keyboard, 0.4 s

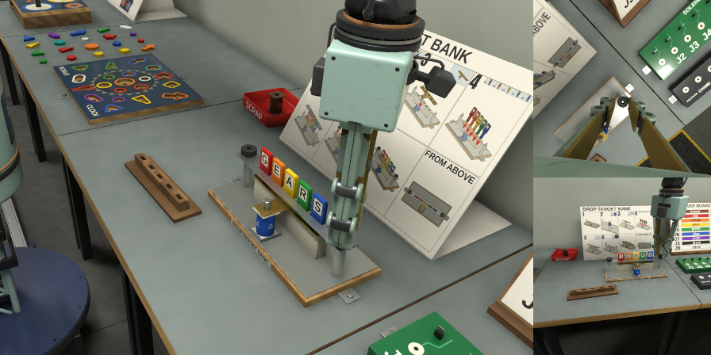R 124 400 529, 0 100 0, -34 0 -94, 32. Base. Camera 506, 3 54 84, 100 -6 0

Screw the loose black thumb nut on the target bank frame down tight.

> s1 q27
